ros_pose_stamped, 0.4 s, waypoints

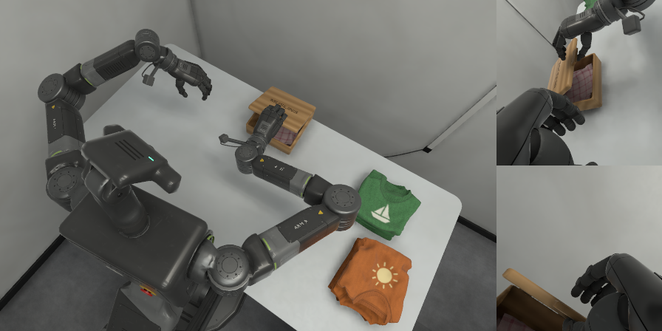R 582 -102 163, 70 -2 -72, 72 -3 70, 27, tips 15 26 125, 21 67 125, 4 68 125, -12 68 122, -27 70 110. L 512 158 222, 0 -1 -100, -34 94 -1, 50, tips 15 -15 124, 21 -79 125, 4 -79 125, -13 -79 122, -27 -82 109. Base. Camera 23 -295 1072, 36 19 -91, 44 -90 -1
right_pose: {position: {x: 0.5824, y: -0.1018, z: 0.1630}, orientation: {x: 0.666, y: 0.644, z: 0.263, w: 0.270}}
right_gripper: {position: 0.0269}
right_thumb: {thumb_x: 0.0149, thumb_y: 0.0256, thumb_z: 0.1246}
right_index: {index_x: 0.0212, index_y: 0.0674, index_z: 0.1254}
right_middle: {middle_x: 0.0040, middle_y: 0.0676, middle_z: 0.1250}
right_ring: {ring_x: -0.0124, ring_y: 0.0684, ring_z: 0.1216}
right_little: {little_x: -0.0271, little_y: 0.0704, little_z: 0.1096}
left_pose: {position: {x: 0.5120, y: 0.1580, z: 0.2224}, orientation: {x: 0.175, y: -0.985, z: 0.003, w: 0.000}}
left_gripper: {position: 0.0496}
left_thumb: {thumb_x: 0.0149, thumb_y: -0.0145, thumb_z: 0.1241}
left_index: {index_x: 0.0214, index_y: -0.0790, index_z: 0.1252}
left_middle: {middle_x: 0.0037, middle_y: -0.0793, middle_z: 0.1252}
left_ring: {ring_x: -0.0130, ring_y: -0.0792, ring_z: 0.1217}
left_little: {little_x: -0.0271, little_y: -0.0823, little_z: 0.1093}
base: {forward: 0.0000, left: 0.0000, turn_left: 0.000}

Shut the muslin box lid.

right_pose: {position: {x: 0.5736, y: -0.1013, z: 0.1428}, orientation: {x: 0.659, y: 0.638, z: 0.278, w: 0.285}}
right_gripper: {position: 0.0276}
right_thumb: {thumb_x: 0.0150, thumb_y: 0.0259, thumb_z: 0.1246}
right_index: {index_x: 0.0212, index_y: 0.0684, index_z: 0.1254}
right_middle: {middle_x: 0.0040, middle_y: 0.0686, middle_z: 0.1250}
right_ring: {ring_x: -0.0124, ring_y: 0.0685, ring_z: 0.1216}
right_little: {little_x: -0.0271, little_y: 0.0707, little_z: 0.1096}
left_pose: {position: {x: 0.5119, y: 0.1579, z: 0.2224}, orientation: {x: 0.175, y: -0.985, z: 0.003, w: 0.000}}
left_gripper: {position: 0.0500}
left_thumb: {thumb_x: 0.0149, thumb_y: -0.0151, thumb_z: 0.1241}
left_index: {index_x: 0.0214, index_y: -0.0792, index_z: 0.1253}
left_middle: {middle_x: 0.0037, middle_y: -0.0794, middle_z: 0.1252}
left_ring: {ring_x: -0.0130, ring_y: -0.0794, ring_z: 0.1217}
left_little: {little_x: -0.0270, little_y: -0.0823, little_z: 0.1094}
base: {forward: 0.0000, left: 0.0002, turn_left: 0.000}
